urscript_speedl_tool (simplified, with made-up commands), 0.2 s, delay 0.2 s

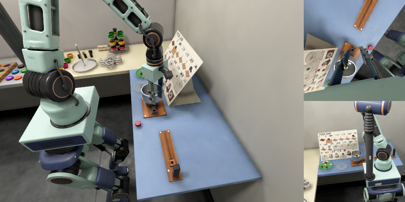R -1 460 492, 1 100 1, -63 1 -77, 42. Base. Camera 1435, -4 70 71, 100 5 0

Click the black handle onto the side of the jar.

speedl(in_tool([0.201, 0.121, 0.013, 0.02, 0.01, 0.58]), a=5)
rq_move(177)
set_base([0.000, 0.000, 0.00])
